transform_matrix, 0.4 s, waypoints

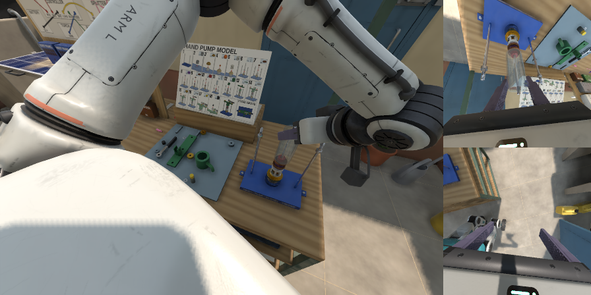R 337 -381 367, 0 0 -100, 0 -100 0, 128. L 510 152 258, 43 56 -71, -79 61 0, 52. Base. Head 45 46. Camera 128 57 551, 50 49 -71, 70 -71 0
right matrix: 1.000 0.000 0.001 0.337 0.000 -1.000 0.001 -0.381 0.001 -0.001 -1.000 0.367; gripper: 0.128
left matrix: -0.433 -0.791 0.432 0.510 -0.560 0.612 0.559 0.152 -0.707 0.000 -0.708 0.258; gripper: 0.052
base: 0.000 0.000 0.000
head: 0.780 0.794

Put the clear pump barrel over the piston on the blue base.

right matrix: 1.000 0.000 0.001 0.337 0.000 -1.000 0.001 -0.381 0.001 -0.001 -1.000 0.368
left matrix: -0.438 -0.791 0.427 0.509 -0.556 0.611 0.563 0.153 -0.706 0.009 -0.708 0.222; gripper: 0.041
